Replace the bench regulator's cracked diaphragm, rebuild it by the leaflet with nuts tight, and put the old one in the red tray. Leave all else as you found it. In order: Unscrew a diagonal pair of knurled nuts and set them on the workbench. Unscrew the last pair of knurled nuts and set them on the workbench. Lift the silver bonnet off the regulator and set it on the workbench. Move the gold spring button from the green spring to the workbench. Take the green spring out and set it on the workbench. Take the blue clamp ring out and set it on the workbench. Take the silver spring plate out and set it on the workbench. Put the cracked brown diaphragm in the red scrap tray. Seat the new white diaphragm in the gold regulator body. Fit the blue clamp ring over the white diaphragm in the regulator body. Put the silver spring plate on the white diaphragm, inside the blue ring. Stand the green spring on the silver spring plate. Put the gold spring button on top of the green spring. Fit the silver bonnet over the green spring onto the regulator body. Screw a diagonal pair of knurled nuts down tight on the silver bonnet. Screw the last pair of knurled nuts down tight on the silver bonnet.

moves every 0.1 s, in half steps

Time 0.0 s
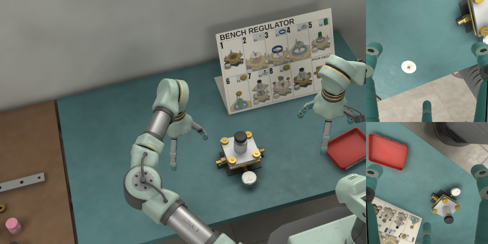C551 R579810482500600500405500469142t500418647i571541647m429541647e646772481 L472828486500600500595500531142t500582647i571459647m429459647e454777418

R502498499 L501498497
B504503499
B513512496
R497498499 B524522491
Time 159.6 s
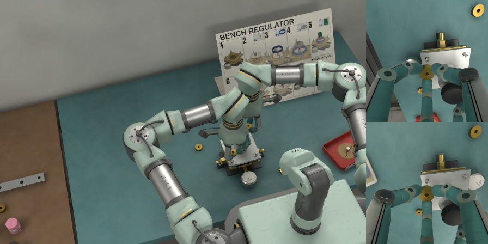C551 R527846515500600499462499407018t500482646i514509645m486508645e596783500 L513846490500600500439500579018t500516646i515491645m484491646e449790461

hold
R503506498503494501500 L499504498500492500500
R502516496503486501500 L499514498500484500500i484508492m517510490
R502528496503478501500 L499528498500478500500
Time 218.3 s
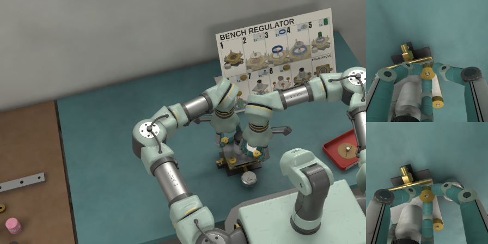C551 R533857495500600500449500414019t500482645i516507645m486510645e602789501 L507857510500600500450500587018t500518645i513491645m486492645e454791464

R499498498500494500500t500507497i491497496m508494496 L500496500501496502500t500493497i491507494m512506494
R499498498500466500500t500502499i497499499m503498499 L500496500501466502500t500498499i497503498m504502498
R499498498500430500500t500499500i501500500m499500500 L500496500501430502500t500501500i501500500m499500500
R501498497500394500500t500498500i502501500m498501500 L501496497502392499500t500502500i501499500m498500500
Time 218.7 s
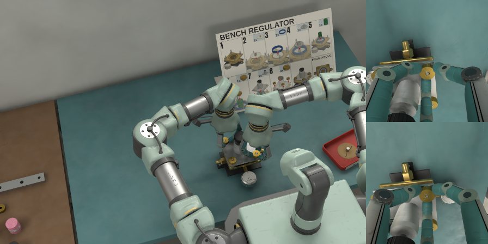C551 R532857495500600500469500405021t500481646i517508646m484510646e601788501 L508857510500600500433500574021t500519645i516491645m485490646e454791464

R499498498500368500500t500500499i500500499m501500500 L501498497502368499500t500500499i499500500m500502500e498532501
R501498497500356500500t500501500m501500500 L501498497500356500500t500499500
R501498497502366499500t500498501i501502501m498501501 L501500497500366500500t500503502i502499501m499500501
R502498499500442500500t500503499i495498498m504497498 L501498497500442500500t500499500i495503498m505503498
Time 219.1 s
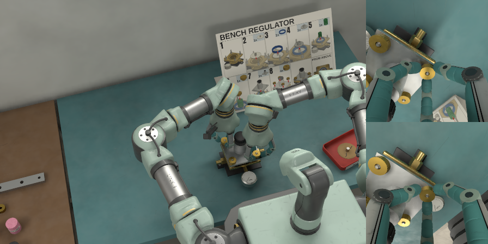C551 R532857495500600500541500409024t500480646i518510646m483510646e601784500 L508857510500600500400500510024t500521646i517490646m484490646e454796464

R501498497500530500500t500508497i488494495m511493495 L501498497500532500500t500493497i489507494m512507494
R501498497500604500500t500513494i483491491m516491491 L501496497500604500500t500488494i484509491m516510490
R501496497500638500500t500511495i485492493 L499496498500638500500
R501496497500648500500m514491492 L499496498500648500500t500491496i487509492
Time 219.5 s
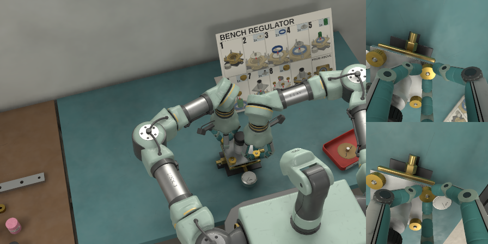C551 R532857495500600500493500400018t500483645i516507645m486509645e601785501 L508857510500600500417500556018t500518644i513491645m486492645e454794464

R501496497500636500500t500508497i489495495m511493495 L499496498500636500500t500493497i491507494m511506494
R499496498500560500500t500503499i496499498m504498498 L499496498500558500500t500498499i497503498m504502498
R499496498500470500500t500499500i500501500m499500500 L499494498500468500500t500501500i501500500m499500500
R499496498500396500500t500498500i502501500m498501500 L499496498500396500500t500502500i501499500m499499500e502526503
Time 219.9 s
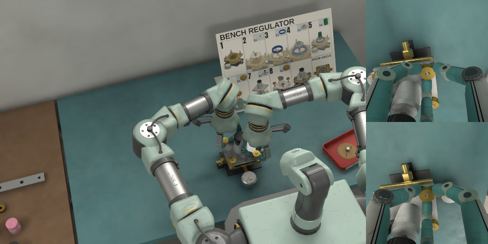C551 R532857495500600500466500406021t500481646i517509645m484509646e601788501 L508857510500600500435500576021t500520645i515491645m484490646e454791464

R501498497500362500500t500501499i499500499m501500499 L499496498500364500500t500499500i499500500m501501500
R501498497500352500500i499499499 L501498497500352500500
R501498497500364500500t500498501i502502501m498501501 L501498497500364500500t500501501i500501500
R502498499501440502500t500502500i496498499m504497499 L501498497501440502500t500497499i493505497m508505496
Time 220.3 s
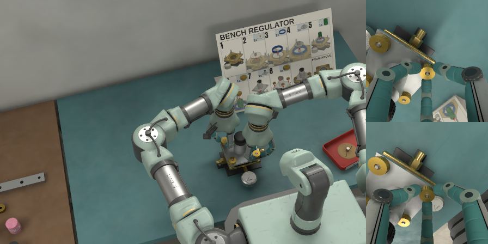C551 R532857495500600500541500409024t500480646i518510646m483510646e601784500 L508857510500600500400500510022t500520645i516491645m485490646e454796464

R502498499500530500500t500508497i488493495m511493495 L501498497501530502500t500491496i487508493m514509492
R501498497500604500500t500513494i484491491m516491491 L499498498500604500500t500490495i486508492m515511491
R499498498500638500500t500507497i491495496m510494495 L499496498500638500500m514510492
R499496498500648500500i491497496 L499496498500650500500m514509492
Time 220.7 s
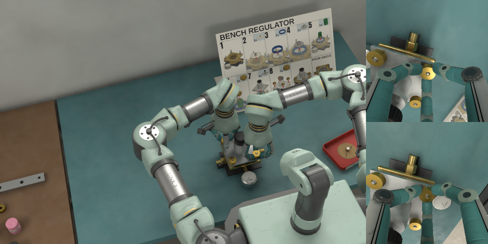C551 R532857495500600500493500400019t500482645i516507645m485509645e601786501 L508857510500600500416500555018t500518644i513491644m486491645e454794464

R499496498500636500500t500505498i492497497m508495496 L499496498500638500500t500494497i491507495m511506494
R499496498500560500500t500502499i497499499m503498499 L500496500500562500500t500498499i497502498m504502498
R501498497500470500500t500499500i500500499m499500500 L500496500502470499500t500501500i501500500m499500500
R501496497500396500500t500498500i501501500m498501500 L500496500502398499500t500501500i501499500m499500500
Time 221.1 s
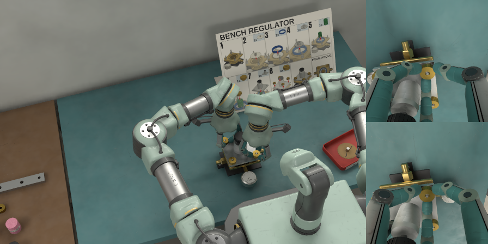C551 R532857495500600500466500406022t500481646i517508645m484509646e601789501 L508857510500600500435500576021t500520645i515491645m485489646e454791464

R501498497502362499500t500501500i499500500m500500499 L499496498502362499500t500499500i498501500m500501500
R501498497502352499500i499499500m501500500 L501498497500352500500e502536503
R501498497500364500500t500500501i502502501m498501501 L501498497500364500500t500500501i497502499m503503498
R502498499500440500500t500502499i495498498m504497499 L501498497500442500500t500495498i490505495m510507495
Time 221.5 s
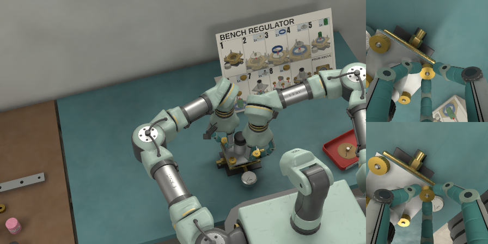C551 R532857495500600500541500409023t500481646i518509646m483510646e601784500 L508857510500600500400500510021t500520645i516491645m485489645e454796464

R502498499500530500500t500508497i488494495m510494495 L501498497500530500500t500490495i485508491m516511491
R501498497501604502500t500510495i486493493m513492493 L499498498500604500500i486508492m514510492
R499498498501638502500t500507497i491496496m509494495 L499496498500636500500
R499496498500650500500 L499496498500648500500t500493497i490507495m511508494
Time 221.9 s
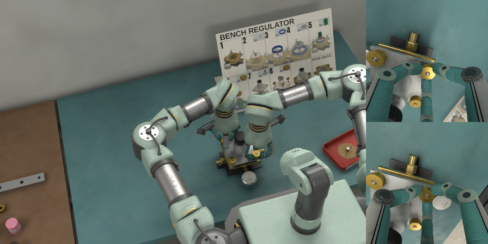C551 R533857495500600501493501400019t500482645i515507645m485509645e601786501 L508857510500600500417500555018t500518644i514491645m486491645e454794464

R499496498498636501500t500505498i492497497m507495497e499526503 L499496498500636500500t500494497i492506495m509506495
R499496498500560500500t500502499i497499499m502498499 L499496498500560500500t500498499i497502498m503502498
R499498498500468500500t500499500i500501500m499500500 L500496500500470500500t500501500i500499500m499500500
R499498498500396500500t500498500i501501500m498501500 L502496499501398502500t500501500i501499500m499500500
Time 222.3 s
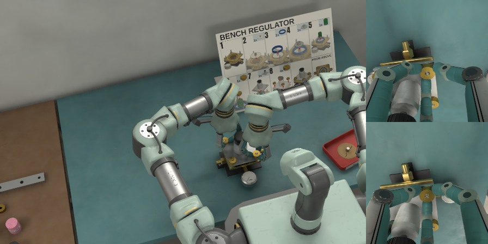C551 R532857495500600500467500406022t500481646i517509646m484510645e601788501 L507857510500600500435500576021t500519645i515491645m485489645e454791464

R499498498500362500500t500500499i500500499m500500499 L501498497500364500500t500503502i504498502m496500502
R501498497500352500500t500501500m501500500 L501498497500352500500i501500501m498502501
R501498497500364500500t500500501i502501501m500500501 L501500497500364500500t500497499i493504497m507505497
R501496497500442500500t500502500i495498499m504498499 L501498497500440500500t500489495i485509492m515509492
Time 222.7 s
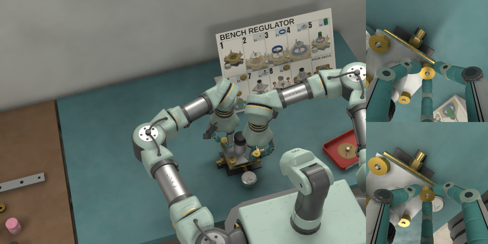C551 R532857495500600500541500409023t500481646i518510646m483510646e601783500 L508857510500600500401500510021t500520645i515491645m485491646e454795464

R501498497500532500500t500507497i488494495m510494495 L501498497500530500500t500487494i483510491m517510490
R501498497500604500500t500510495i486492493m512493493 L499496498500604500500t500491497i488507494m513508493e503486501
R501498497501636502500t500507497i490495496m508495496 L499496498500638500500t500494498i491505496m510506495
R501496497501648502500t500506497i491496496 L499496498500648500500t500493497i490507495m512507494
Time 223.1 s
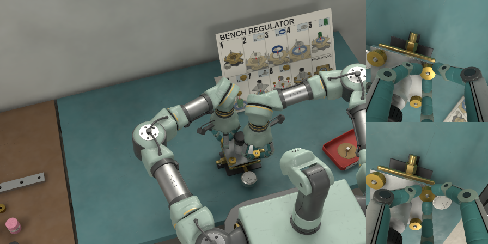C551 R532857495500600500494500400019t500482645i516507645m485509645e601785501 L508857510500600499417500556019t500518645i514491645m485491645e454794464

R501496497500636500500t500505498i492497497m506495497 L499496498502636499500t500494497i492506495m510506495
R501496497500560500500t500502499i497499499m502498499 L499496498502558499500t500498499i497502498m503502498
R501498497500470500500t500499500i501501500m499500500 L499496498502470499500t500501500i501500500m499500500
R499498498500396500500t500498500i502501500m498501500 L502496499501396502500t500502500i502499500m498499500
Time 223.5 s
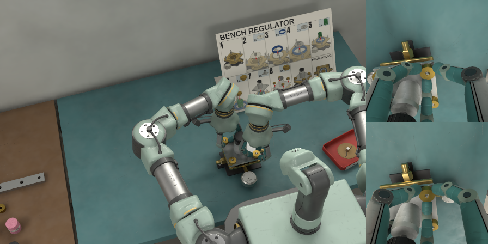C551 R532857495500600500467500406022t500481646i517508646m484509645e602788501 L507857510500600500435500576022t500519645i515491645m484490646e454791464

R499498498500362500500t500501500i500500499m501500500 L502498499500364500500t500501500i499500500m500501500
R501498497502352499500i499499500 L501498497500352500500t500499500
R502498499502364499500t500500501i501502501m500500501 L501500497500364500500t500499501i503499501m500500501
R502498499500440500500t500502499i495498498m504497498 L501498497500440500500t500499499i496503498m504502498
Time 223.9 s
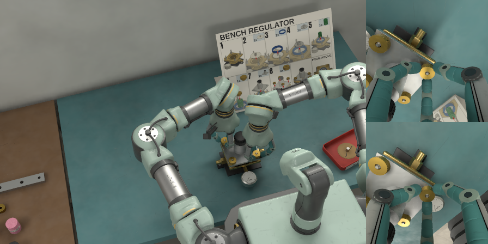C551 R532857495500600501541501409023t500481646i518509646m483509646e601783500 L508857510500600500400500510023t500520646i517490646m483490646e454795464

R501498497500530500500t500508497i488494495m510494495 L501498497500530500500t500494497i490507495m511507494
R501498497500604500500t500510495i486493493m513493493 L501498497500604500500t500491496i487508493m514509492
R501496497500638500500t500506497i490495495m509495495 L501496497500638500500t500494498i492505496m510506495
R501496497500650500500 L499496498500650500500t500493497i491507495m511506494
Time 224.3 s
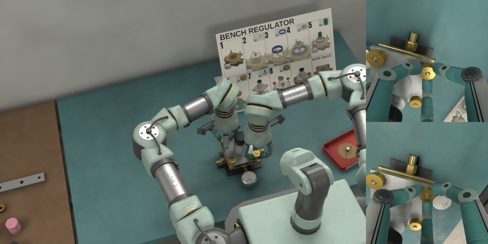C551 R532857495500600500494500400019t500482645i516507645m485509645e601785501 L508857510500600500417500556019t500519645i514491645m485492645e454793464

R501496497500636500500t500505498i492497497m507495497 L499496498500636500500t500494498i492505496m509505496
R501496497500560500500t500502499i497499499m502498499 L499496498500558500500t500498499i497502499m503502499
R501496497500468500500t500499500i500501500m499500500 L499496498500468500500t500501500i501500500m499500500
R501496497500396500500t500498500i502501500m498501500 L502496499500396500500t500502500i501500500m499499500e502528503
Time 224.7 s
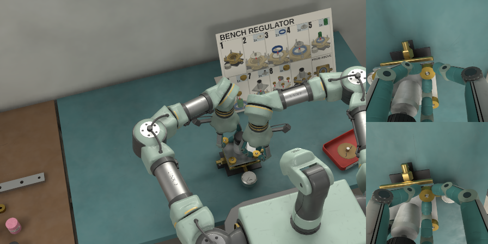C551 R532857495500600500467500406022t500480646i517508646m483509646e601788501 L507857510500600500435500576022t500520645i516491645m484490646e454791464

R499498498500362500500t500501500i500500499m501501500 L501496497501364502500t500499499i499501499m501501499
R501498497500352500500i500499500 L501498497500352500500
R500498500500364500500t500500501i502502501m498502501 L501498497500364500500t500503502i501499501m499499501
R502498499501442502500t500502499i495498498m504497498 L501498497500440500500t500499500i495502498m505503498
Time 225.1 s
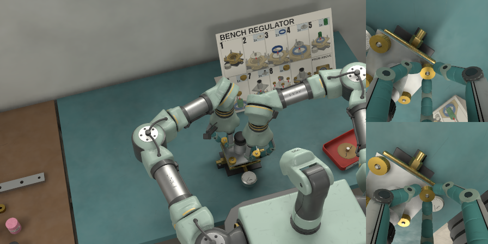C551 R532857496500600500541500409024t500481646i518509646m483510646e601783500 L508857510500600500400500510024t500521646i516491646m483490646e454796464

R501498497500532500500t500508497i488495495m511493495 L499498498501530502500t500493497i488506494m512507494
R501498497500604500500t500513494i483491491m517490491 L501498497500604500500t500488495i484509492m516510491
R501496497500636500500 L499496498500636500500i486509492
R501496497500636500500i485493493 L499496498500638500500t500491496m515508492
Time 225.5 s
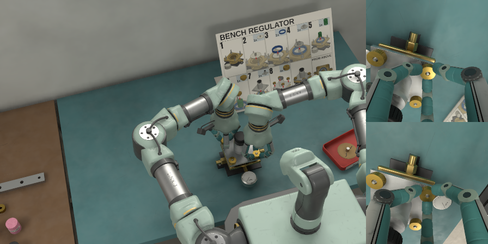C551 R532857495500600500494500400018t500483645i516507645m485509645e601785501 L508857510500600499416500555018t500518645i513491645m485492645e454794464

R501496497500622500500t500511495m514491492 L499496498502624499500
R501496497500584500500 L500496500502586499500i488510493
R501496497500548500500i485494492
hold
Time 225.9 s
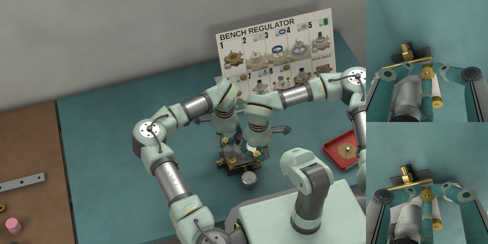C551 R532857495500600500450500413018t500482645i515507645m485509645e601789501 L508857510500600500449500586018t500518645i513491645m485491645e454791464

hold
hold
hold
R501496497500466500500t500506498i492497497m507495497 L500496500501466502500t500496498i493505496m508504496
R501496497500428500500t500499500i499500500m501500500 L500496500501430502500t500501500i499500500m501500500
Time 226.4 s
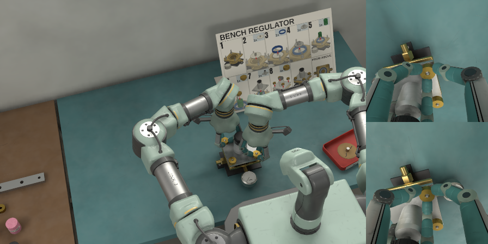C551 R532857495500600500452500412019t500482646i515507645m485509645e601789501 L508857510500600500448500585019t500518645i514491645m485491645e454791464

R501498497500390500500t500499500i501501500m499501500 L500496500501390502500t500502500i501499500m499500500
R499498498500368500500t500500499i500499499m501501499 L501496497502366499500t500499500i499500500m500501500
R501498497500356500500i500499499m501501499 L501498497502354499500t500499500
R500498500500366500500t500501500i499500500m501500500 L501498497500366500500t500503502i501500501m499500501
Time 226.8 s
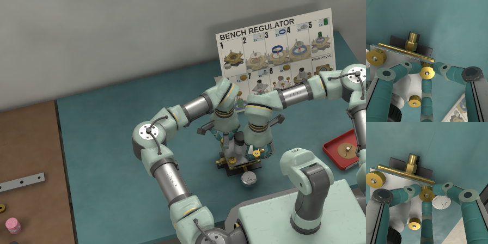C551 R532857495500600500515500401022t500481645i517509645m484509645e601785501 L507857510500600500407500536022t500519645i516491646m484490646e454794464

R500498500500442500500t500505498i492496496m507495497 L501498497500442500500t500499500i494503498m505504498
R502498499500530500500t500511496i485492493m514492493 L501498497500530500500t500493497i488507494m512508494
R501498497500604500500t500510496i487492493e501514502 L501498497500604500500t500488494i484510490m517510490
R501496497500638500500 L499498498500638500500t500490495
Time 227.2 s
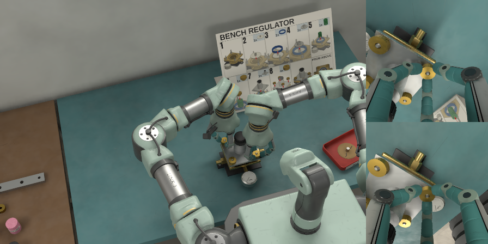C551 R532857495500600500523500403019t500482645i515508645m485509645e601784501 L508857510500600500404500528018t500519645i514491645m485492646e454794464

R501496497500648500500i487494494 L499496498500650500500i486509492
R501496497500636500500t500507497i489496495m510494495 L499496498500636500500t500493497i490507494m511506494
R501496497500560500500t500502499i496499499m503498499 L499496498500558500500t500498499i496502498m504502498
R501498497500470500500t500499500i500501500m499500500 L500496500500468500500t500501500i501500500m499500500
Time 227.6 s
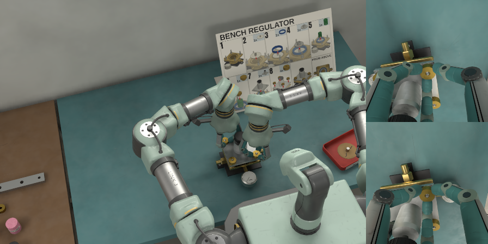C551 R532857495500600500454500411019t500482645i516507645m485509645e601787501 L507857510500600500446500584019t500519645i514491645m485491645e454790464

R501498497500396500500t500498500i502501500m498501500 L500496500500396500500t500502500i502499500m498499500
R501498497500362500500t500501500i500500499m500500499 L499496498500362500500t500499500i499500500m500501500e498532501
R499498498502352499500t500501500 L501498497500352500500t500499500
R499498498500364500500t500498501i501502501m498501501 L501498497501364502500t500500502i502499501m500500501
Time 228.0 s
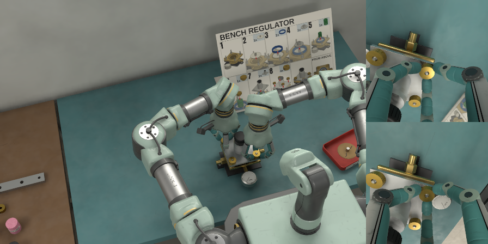C551 R532857495500600500515500401022t500481646i517509645m483510645e601784500 L507857510500600500407500536022t500519645i516490646m484490646e454794464

R501498497500440500500t500503499i495498499m504497499 L501498497501442502500t500501501i497502499m503502499
R502498499500530500500t500508496i488494495m511494495 L501498497500532500500t500495498i491506495m509506495
R502498499501604502500t500511495i486492493m514492493 L501498497500604500500t500489494i484509491m516510491
R501498497501638502500t500507497i490495495m509495495 L501496497500638500500t500491495i487508492m514508492
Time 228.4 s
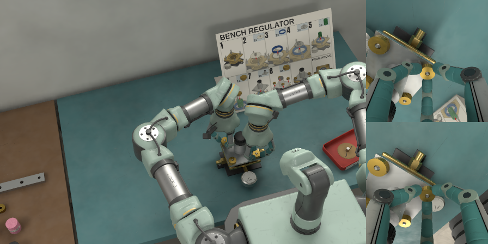C551 R532857495500600500523500403019t500482645i515508645m485509645e601783500 L508857510500600500404500528019t500518645i514491645m485492645e454794464

R501496497500648500500m510494495 L499496498500648500500t500491496i486509492m515508492
R501496497500636500500t500506498i492496496m508495496 L499496498500636500500t500493497i490507494m511506494
R501496497500560500500t500502499i497499499m503499499 L499496498500558500500t500498499i497503498m504502498
R501496497500470500500t500500499i500501500m499501500 L500496500502470499500t500501500i501500500m499500500
